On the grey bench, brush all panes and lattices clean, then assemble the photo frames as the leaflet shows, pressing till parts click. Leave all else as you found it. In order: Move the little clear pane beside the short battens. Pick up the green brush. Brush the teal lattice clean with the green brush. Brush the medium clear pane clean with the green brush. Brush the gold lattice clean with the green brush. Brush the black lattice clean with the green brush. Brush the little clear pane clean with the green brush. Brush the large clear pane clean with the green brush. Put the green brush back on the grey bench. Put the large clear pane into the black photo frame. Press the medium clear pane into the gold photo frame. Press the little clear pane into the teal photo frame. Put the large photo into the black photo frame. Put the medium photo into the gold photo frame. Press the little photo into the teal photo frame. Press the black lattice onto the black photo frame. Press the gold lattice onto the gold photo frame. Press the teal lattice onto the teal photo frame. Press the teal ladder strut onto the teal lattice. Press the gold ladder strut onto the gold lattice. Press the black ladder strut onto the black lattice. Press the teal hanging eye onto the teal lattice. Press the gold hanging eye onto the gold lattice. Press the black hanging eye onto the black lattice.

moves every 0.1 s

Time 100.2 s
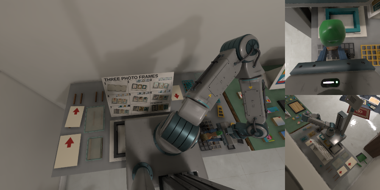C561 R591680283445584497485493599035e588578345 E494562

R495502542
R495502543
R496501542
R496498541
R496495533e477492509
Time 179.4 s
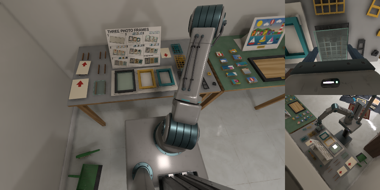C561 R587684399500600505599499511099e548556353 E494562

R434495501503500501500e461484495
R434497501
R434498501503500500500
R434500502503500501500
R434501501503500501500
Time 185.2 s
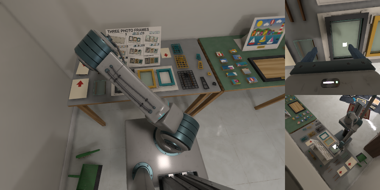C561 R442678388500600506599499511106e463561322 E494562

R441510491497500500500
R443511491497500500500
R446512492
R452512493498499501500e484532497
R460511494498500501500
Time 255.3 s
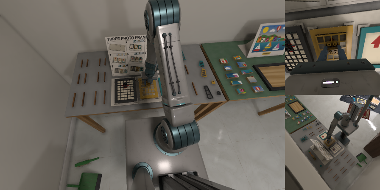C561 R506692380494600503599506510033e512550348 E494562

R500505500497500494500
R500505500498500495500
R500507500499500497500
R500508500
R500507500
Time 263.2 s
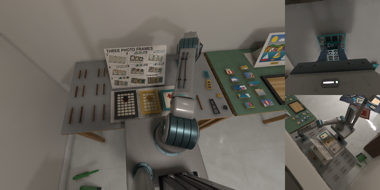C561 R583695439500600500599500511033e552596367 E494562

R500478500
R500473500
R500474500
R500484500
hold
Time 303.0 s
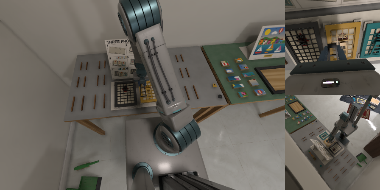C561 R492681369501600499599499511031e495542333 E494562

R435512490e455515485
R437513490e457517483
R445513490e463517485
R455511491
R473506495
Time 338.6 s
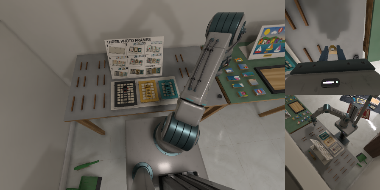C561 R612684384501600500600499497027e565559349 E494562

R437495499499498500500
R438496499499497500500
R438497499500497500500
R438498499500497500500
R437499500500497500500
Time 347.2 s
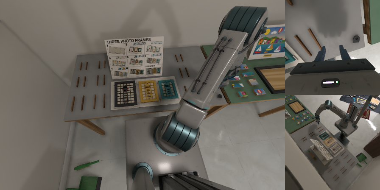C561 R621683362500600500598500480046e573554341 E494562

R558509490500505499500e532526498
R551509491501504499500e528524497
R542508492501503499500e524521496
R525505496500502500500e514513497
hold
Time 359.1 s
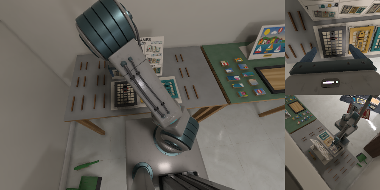C561 R462653373499600501599501511110e479537311 E494562

R501469492
hold
R500500501
hold
hold
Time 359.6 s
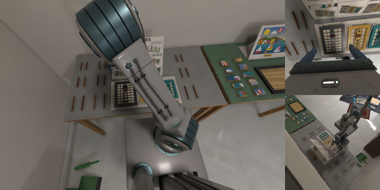C561 R462647372500600500599500511110e482533307 E494562

hold
hold
hold
hold
hold
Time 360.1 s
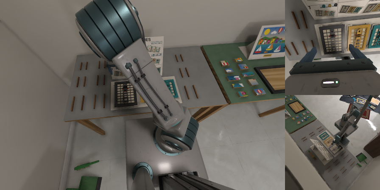C561 R462647372500600500599500511110e482533307 E494562

hold
hold
hold
hold
hold
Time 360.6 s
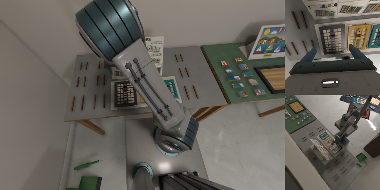C561 R462647372500600500599500511110e482533307 E494562

done
